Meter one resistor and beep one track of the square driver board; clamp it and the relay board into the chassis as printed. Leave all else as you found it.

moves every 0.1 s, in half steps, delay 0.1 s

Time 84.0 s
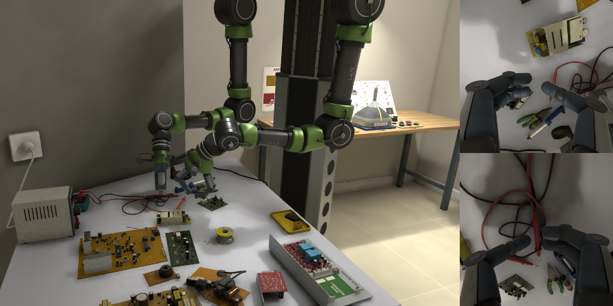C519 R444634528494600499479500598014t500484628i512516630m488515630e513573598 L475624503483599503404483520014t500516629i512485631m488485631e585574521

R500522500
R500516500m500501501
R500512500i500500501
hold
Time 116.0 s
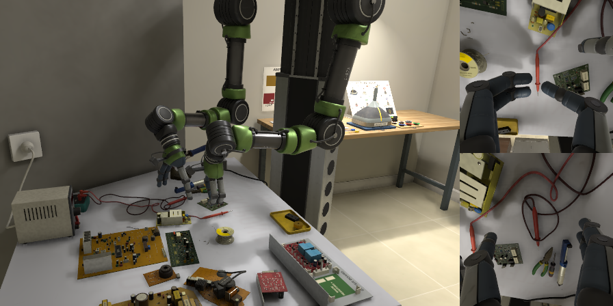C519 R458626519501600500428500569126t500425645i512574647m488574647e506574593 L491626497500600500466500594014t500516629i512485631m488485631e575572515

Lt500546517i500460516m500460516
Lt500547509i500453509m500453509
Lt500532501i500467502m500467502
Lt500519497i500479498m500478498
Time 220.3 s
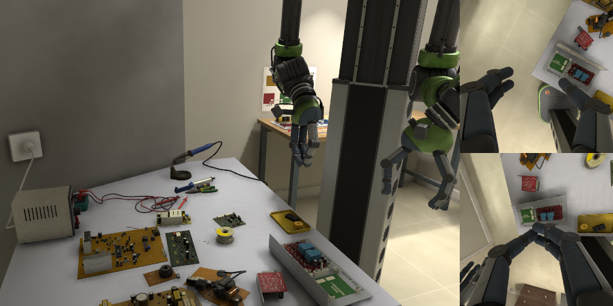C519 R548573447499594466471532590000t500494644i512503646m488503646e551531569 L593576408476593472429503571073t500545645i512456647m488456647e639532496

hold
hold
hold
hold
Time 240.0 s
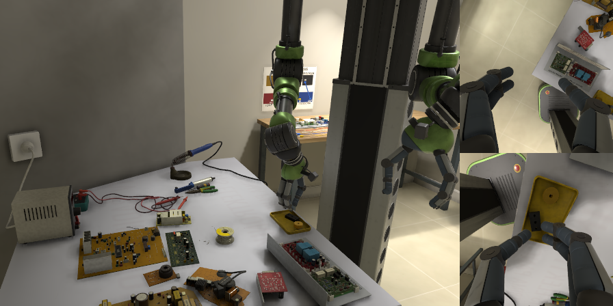C519 R551626496500600500426500432016t500483645i512516647m488516647e552533561 L592576408476593472429503571073t500545645i512456647m488456647e640532495

hold
R502512501500498500500
R503524503
R501534504500496500500
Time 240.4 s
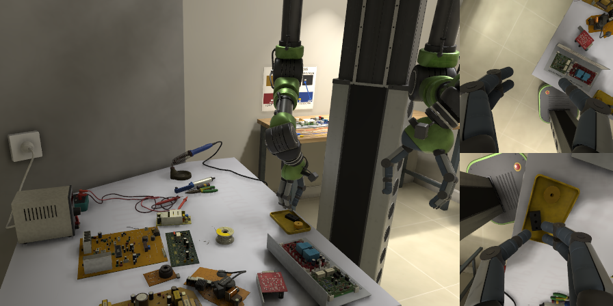C519 R552626496500600500427500432016t500483645i512516647m488516647e552533560 L592576408476593472429503571073t500545645i512456647m488456647e640532495

R501536504
R501532504
R500526502
hold
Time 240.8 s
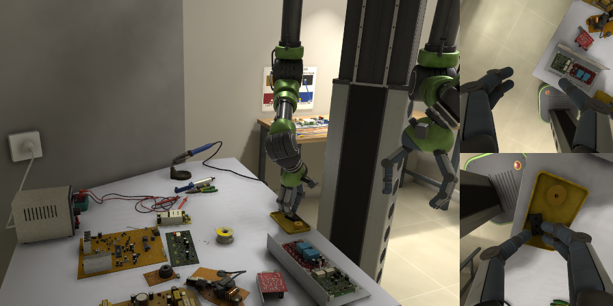C519 R552632497500600501428501431016t500483645i512516647m488516647e551533558 L592576408476593472429503571073t500545645i512456647m488456647e640532495

hold
hold
hold
Rt500503501i500499500m500495500
Rt500504501m500494500
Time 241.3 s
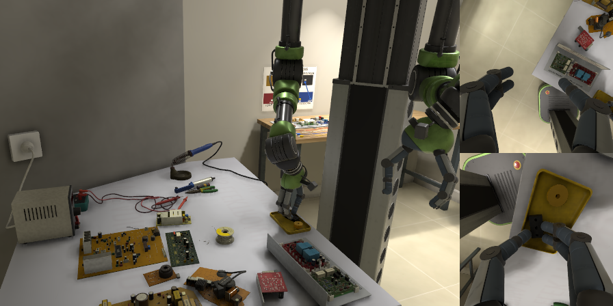C519 R552633496500600500428500431016t500483645i512516647m488516647e551533557 L592576408476593472429503571073t500545645i512456647m488456647e640532495

Rm500494500
Rt500501499i500498499m500498499
Rt500505497i500495498m500495497
hold
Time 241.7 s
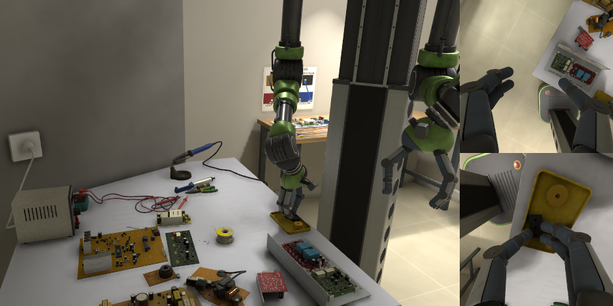C519 R552633497500600500428500431011t500485646i512515647m488512647e551533557 L592576408476593472429503571073t500545645i512456647m488456647e640532495

Rt500506498i500495499m500496498
Ri500496499m500496499
Rt500506498m500495499
Rt500507498i500495499
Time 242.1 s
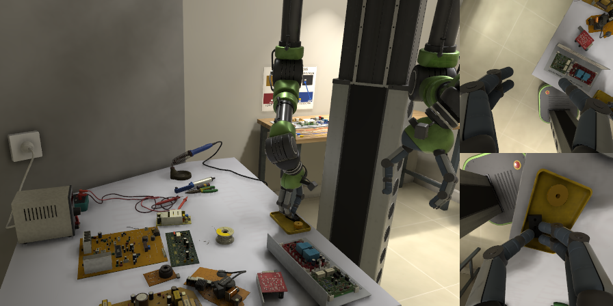C519 R552633497500600500428500431006t500488644i512512646m488510646e551533557 L592576408476593472429503571073t500545645i512456647m488456647e640532495

Rt500507497i500494498m500494498
Rt500508497
Rt500509496i500493497m500493497
hold
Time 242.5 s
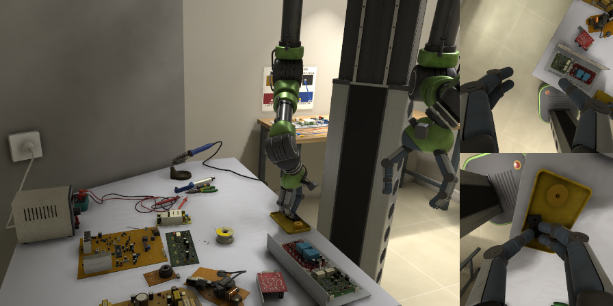C519 R552633497500600500428500431006t500488645i512512646m488510646e551533557 L592576408476593472429503571073t500545645i512456647m488456647e640532495

R500498502t500511495i500492497m500491496
R500494502
R500480502t500512495i500491497m500490496
R502464500
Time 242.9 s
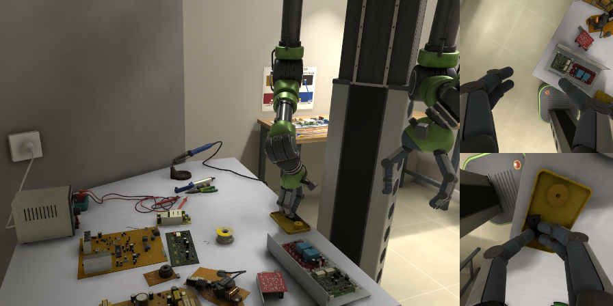C519 R552633497500600500428500431005t500488644i512511646m488510646e551533557 L592576408476593472429503571073t500545645i512456647m488456647e640532495

R502448493498506500500
R502442485500514500500
R505450470500530500500
R507464455500544500500
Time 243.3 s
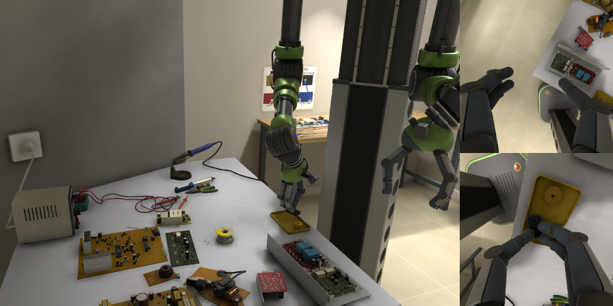C519 R552626496500600500426500433005t500489644i512511646m488511646e552533560 L592576408476593472429503571073t500545645i512456647m488456647e640532495

R510474442500554500500
R510480434500560500500
R509484432500562500500
R509484432500564498500
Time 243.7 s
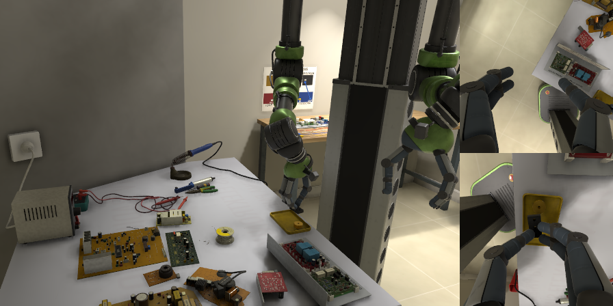C519 R553621488500600500412500453005t500489644i512511646m488511646e551533558 L592576408476593472429503571073t500545645i512456647m488456647e640532495

R512486433500564498500
R511486431498564499500
R511488429498564500500
R510492427498564500500
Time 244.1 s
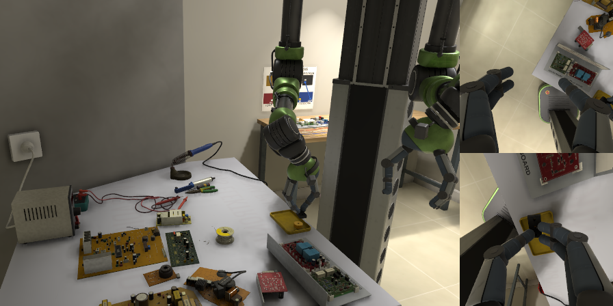C519 R554619477500600501401500486005t500489644i512511646m488511646e551533554 L592576408476593472429503571073t500545645i512456647m488456647e640532495

R512494425500564500500
R511496423500564500500
R514498424500564500500
R513498422498564500500
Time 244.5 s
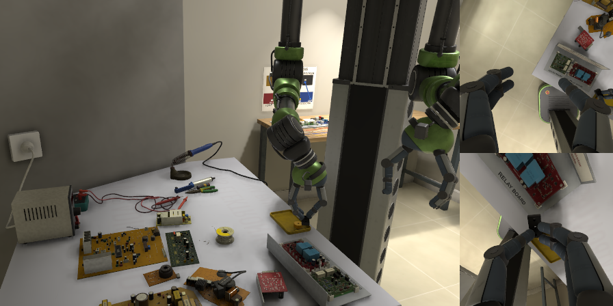C519 R556618465500600501402500520005t500489644i512511646m488511646e550534549 L592576408476593472429503571073t500545645i512456647m488456647e640532495

R514500424498562499500
R511498423498562499500
R512500425498562499500
R511498423498564500500
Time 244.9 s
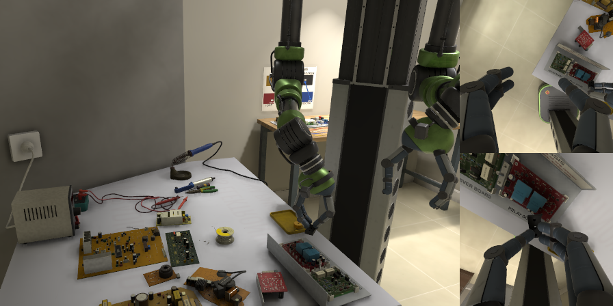C519 R558619453500600501414500552005t500489644i512511646m488511646e549534543 L592576408476593472429503571073t500545645i512456647m488456647e640532495

R512502425498562500500
R511502423498558500500
R512508425498550500500
R513512431500544500500
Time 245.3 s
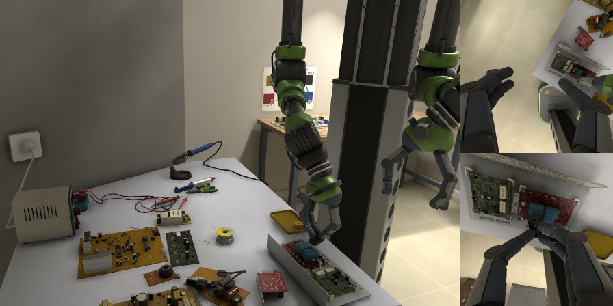C519 R559619441500600500436500577005t500489644i512511646m488511646e549533535 L592576408476593472429503571073t500545645i512456647m488456647e640532495

R510512442500534500500
R508508457498524500500
R504504474498514500500
hold
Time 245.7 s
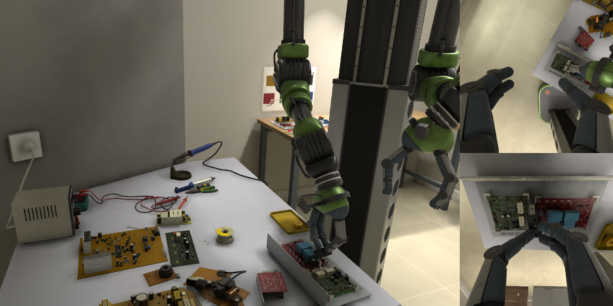C519 R561621431500600500454500589005t500489644i512511646m488511646e550532526 L592576408476593472429503571073t500545645i512456647m488456647e640532495

hold
hold
hold
R499502502500504500500
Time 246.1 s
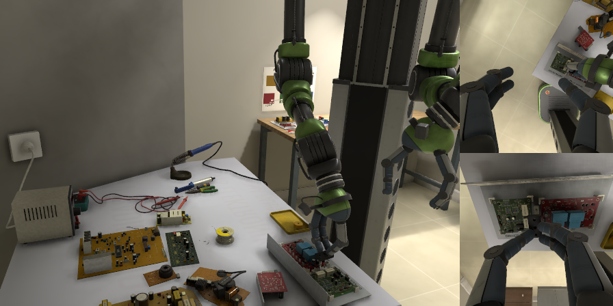C519 R561621429500600500456500590005t500489644i512511646m488511646e550531524 L592576408476593472429503571073t500545645i512456647m488456647e640532495

R494504501500506500500
R492506502500508500500
R490508502500508500500
R492510502
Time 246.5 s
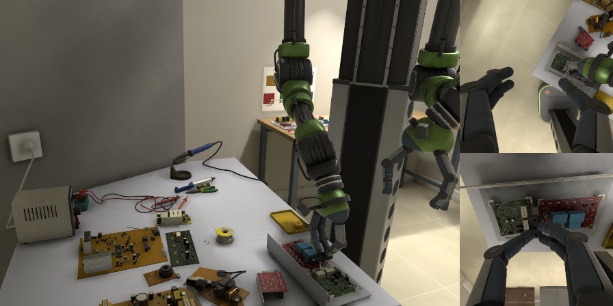C519 R560622429500600500459500591005t500489644i512511646m488511646e550531524 L592576408476593472429503571073t500545645i512456647m488456647e640532495

R495510503500504500500
hold
hold
hold
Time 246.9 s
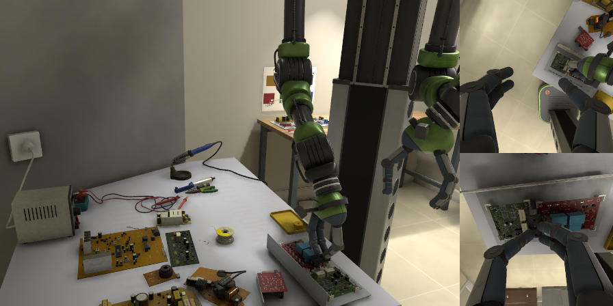C519 R560623429500600500461500592005t500489644i512511646m488511646e550531524 L592576408476593472429503571073t500545645i512456647m488456647e640532495

hold
R500502502
R500506502
R500510500
R500512500
R500512500
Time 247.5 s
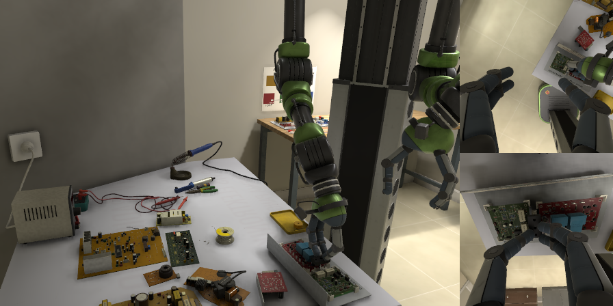C519 R560625429500600500461500592005t500489644i512511646m488511646e550531523 L592576408476593472429503571073t500545645i512456647m488456647e640532495

R500512502
R500512502
R500512502
R500510502
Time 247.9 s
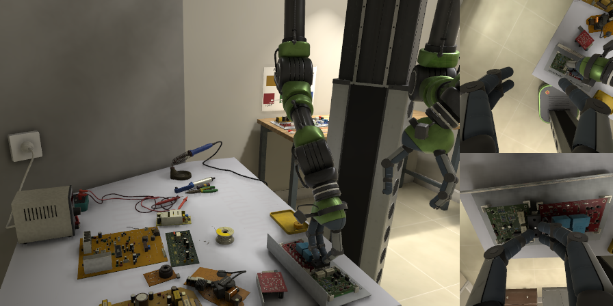C519 R560627429500600500461500592005t500489644i512511646m488511646e550531522 L592576408476593472429503571073t500545645i512456647m488456647e640532495

R500506502
hold
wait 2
Rt500511495i500492496m500491496 Lt500491500i500509500m500508500
Rt500504498i500498498m500497498 Lt500488500i500512500m500512500
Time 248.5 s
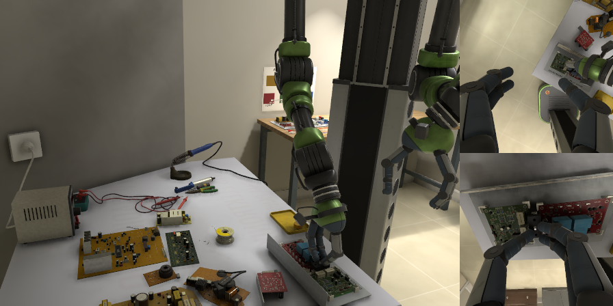C519 R560628429500600500461500592005t500489644i512511646m488511646e550530521 L592576408476593472429503571073t500545645i512456647m488456647e640532495

Rt500496501i500503500m500503500 Lt500488500i500512500m500512500
Rt500494501i500505501m500506500 Lt500488500i500512500m500512500
Rt500493501i500506501 Lt500489500i500512500m500512500
Lt500495499i500504499m500504499
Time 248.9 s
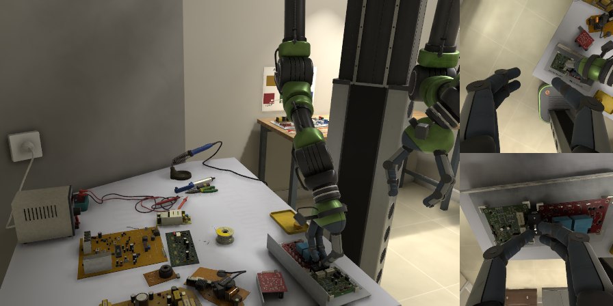C519 R560628429500600500461500592009t500486645i512512646m488513646e550530521 L592576408476593472429503571047t500532646i512468647m488468647e640532495

Rt500498500i500506501 Lt500498500i500502500m500503500
Lt500497499i500502499m500503499
Ri500506502 Lt500490498i500508499m500508499
Lt500499500i500501500m500501500
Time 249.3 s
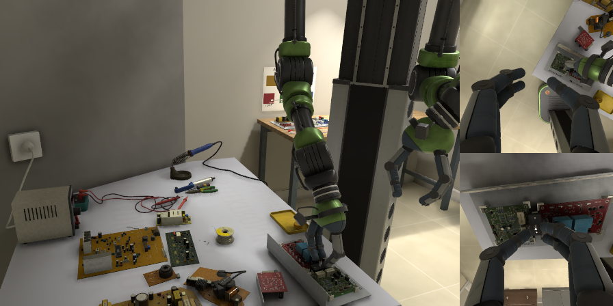C519 R560628429500600500461500592016t500482645i512514645m488517646e550530521 L593576408476593472429503571033t500525645i512475646m488475646e640532495

Ri500506502 Lt500494498i500505499m500505499
Lt500503502i500499501m500499501
Ri500507502
Lm500498501
R499492504i500507503 Lt500502500
R499480504i500508503
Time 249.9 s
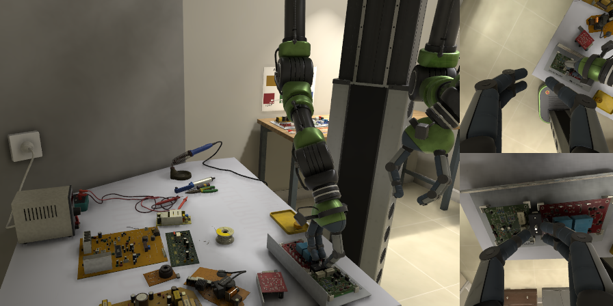C519 R560628429500600500461500592017t500482645i512515646m488517646e550530521 L593576408476593472429503571029t500523646i512477647m488478647e640532495

R499458504
R500434502i500501500
R500430500i500496499
R500448500
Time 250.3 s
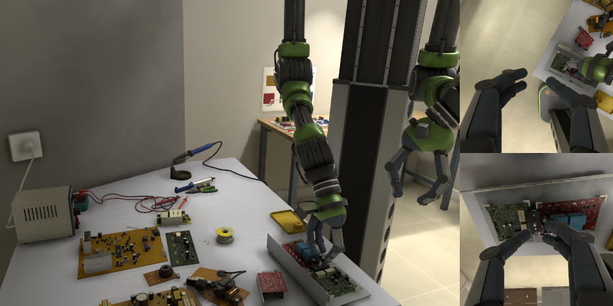C519 R559623429500600500461500592020t500482645i512522648m488517646e550531524 L592576408476593472429503571030t500524645i512477647m488477647e640532495

Ri500496499
hold
hold
hold
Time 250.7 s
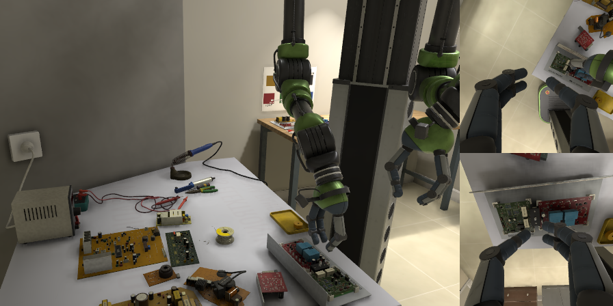C519 R559617429500600500461500592018t500482645i512517647m488517646e550532527 L592576408476593472429503571030t500524645i512477647m488477647e640532495

hold
hold
L499498504
hold
L499498504
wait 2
R500502515498494500500t500494500i500506499m500506500
